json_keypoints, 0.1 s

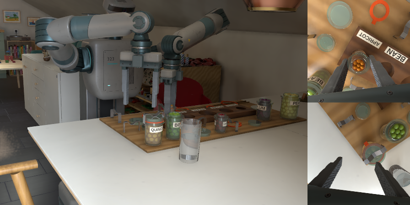R 690 -193 906, 0 0 -100, 70 71 0, 87. L 555 18 825, 0 0 -100, -63 77 0, 55. Base. Camera 1633 -708 1171, -83 50 -24, 51 86 3
{"right": {"points": [689.8, -193.6, 1025.7, 652.3, -231.5, 905.7, 726.9, -155.2, 905.7]}, "left": {"points": [554.5, 18.1, 944.9, 531.1, 47.3, 824.9, 578.5, -10.7, 824.9]}, "base": [0.0, 0.0, 0.000]}

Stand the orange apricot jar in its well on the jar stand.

{"right": {"points": [689.9, -193.4, 1025.6, 652.3, -231.5, 905.7, 726.9, -155.2, 905.6]}, "left": {"points": [555.0, 18.6, 938.3, 534.9, 43.9, 818.3, 576.0, -6.4, 818.3]}, "base": [-0.2, 0.0, 0.000]}
